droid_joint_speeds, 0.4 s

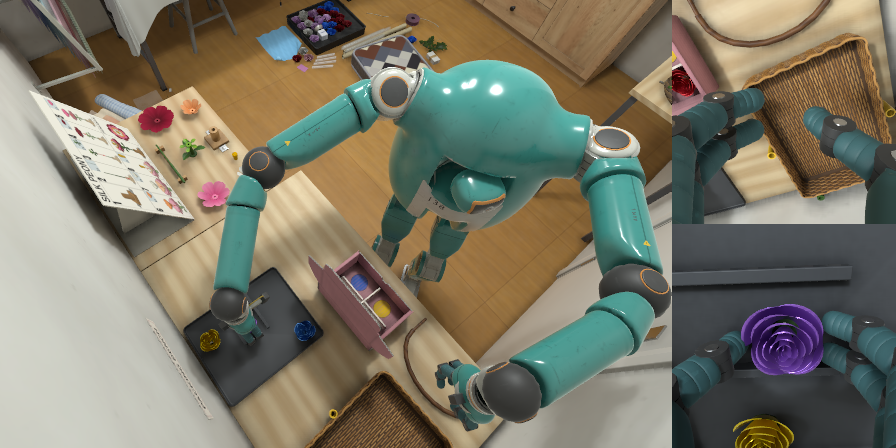R joints 66 57 -66 58 86 -76 -45, 548 -407 23, -1 0 -100, 52 85 0, 48, tips 0 -33 146, 12 33 147, -12 31 147. L joints 104 31 -73 55 97 -97 -100, 569 64 278, -1 0 -100, 83 55 -1, 26, tips 0 22 146, 12 -21 147, -12 -21 147. Torso joints 483. Base. Camera 674 -187 1050, -43 -8 -90, -32 94 7

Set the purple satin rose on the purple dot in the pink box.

[0.05, 0.06, 0.03, 0.08, 0.01, -0.09, 0.03, 0.75, 0.000, 0.004, 0.000, 0.000, -0.003, -0.002, 0.000, -0.003, -0.002, 0.00, 0.00, 0.00, 0.00, 0.00, 0.00, 0.00, 0.79, 0.000, 0.000, 0.000, 0.000, 0.000, 0.000, 0.000, 0.000, 0.000, 0.000, 0.000, 0.000, 0.000]
